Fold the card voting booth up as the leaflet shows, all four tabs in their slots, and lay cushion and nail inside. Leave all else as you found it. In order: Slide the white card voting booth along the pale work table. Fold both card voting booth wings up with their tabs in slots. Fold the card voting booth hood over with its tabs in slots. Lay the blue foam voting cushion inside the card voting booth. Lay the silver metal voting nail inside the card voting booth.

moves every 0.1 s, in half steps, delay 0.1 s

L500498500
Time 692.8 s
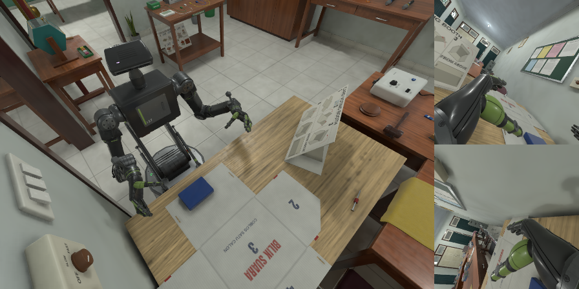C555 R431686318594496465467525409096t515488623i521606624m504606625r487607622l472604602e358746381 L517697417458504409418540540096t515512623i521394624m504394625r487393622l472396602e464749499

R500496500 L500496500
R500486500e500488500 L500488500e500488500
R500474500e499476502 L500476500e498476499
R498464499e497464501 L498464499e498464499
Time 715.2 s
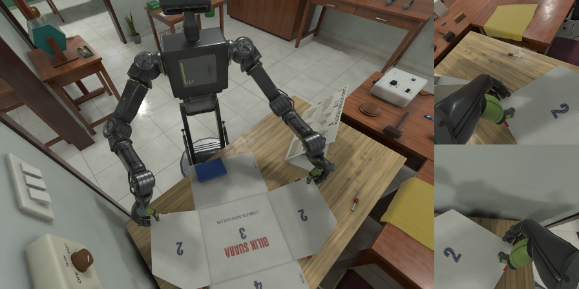C555 R430703305538591485410533470022t515527624i521567625m504559623r488566621l473570609e390658384 L592703341473591470406468487022t515474625i521432625m504440623r488434621l473430609e570672426

R519462506m500507502r500503501 L480460498m500494502r500498501
R491496501t500497500i500503500m500512503r500505501l500503500 L506496506t500503500i500497500m500489503r500494501l500497500
R466530495m500511503r500504500e485504508 L532532512m500490503
R452554491498500499500t500496500i500504500m500508501r500505500l500504500e479510512 L548554513497500501500t500505500i500496500m500492501r500495500l500496500
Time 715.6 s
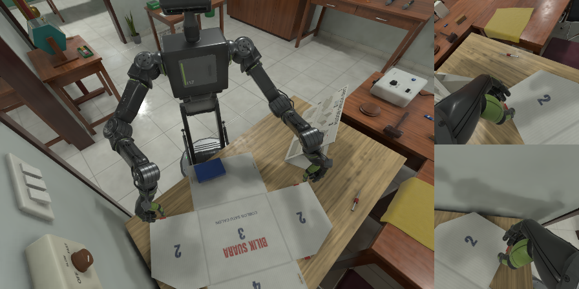C555 R430702305539591485410533471031t515524624i521570625m504568625r488570622l472572609e390657383 L592701342472591470406467487030t515476625i521430625m504432625r488430622l473427609e570672426

R451570490494500498500l500503500 L548568513494500500500
R460574494492500498500t500496500i500504500m500505500r500505500l500504500 L541574511490500497500t500505500i500496500m500495500r500496500l500496500
R470576495488500498500t500497500r500503500l500503500 L529578507489500496500
R478576495486500498500t500497500i500503500m500503500r500503500l500503500 L521576507487500496500t501503500i500497500m500497500r500497500l500497500
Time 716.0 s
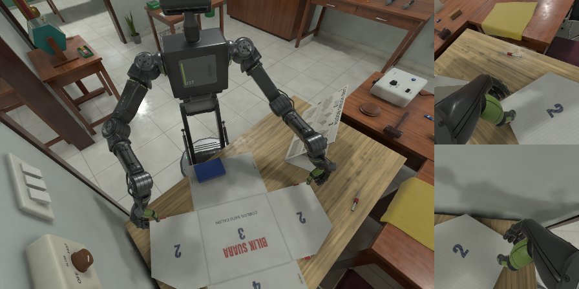C555 R421716303540590481411533469039t515520624i521574626m504574625r488575622l472576609e386663388 L601716343473590465406467489039t514480625i521426626m504426625r488426622l473424609e571677432

R486564498489500496500 L515564505489500496500
R492548499490500497500 L511548504490500497500
R496524501 L506524502
L499506502
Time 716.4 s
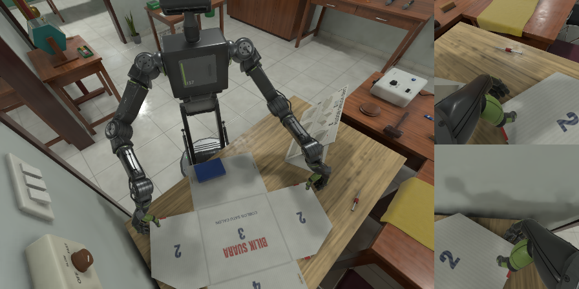C555 R418729302541587474411532466043t515518625i521576626m504576625r488576622l472578609e386667391 L604729343475588459405469492043t515482625i521424626m504424625r488424622l473422609e570680435

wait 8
R499498502
hold
hold
hold
hold
hold
hold
hold
R496500499506500500500 L498500499505500504500
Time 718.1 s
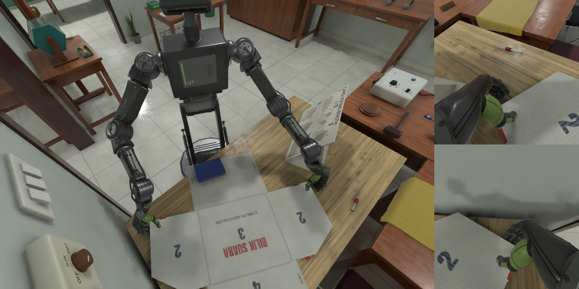C555 R418729302541587474411532467043t515518625i521576626m504576625r488577622l472578609e386667391 L604729343475587459405469491043t515482625i521424626m504424625r488424622l473422609e570680435

R493502496515500499500 L499502497512500508500
R490502493521498498500 L497502495520502511500
R492504491525498500500 L499504496522502511500
R496508494521498500500 L497506497518502510500
